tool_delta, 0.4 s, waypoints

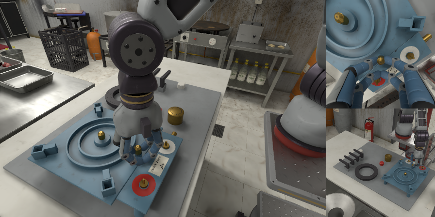R -41 325 260, -1 100 0, 90 1 43, 11, tips 18 -12 146, 18 15 146, -18 6 144, -18 -6 144. Base. Camera 417, 3 59 80, 100 -4 0

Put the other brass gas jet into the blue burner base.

R502510500500500442489t500500500m500500500r500500500 B500500500
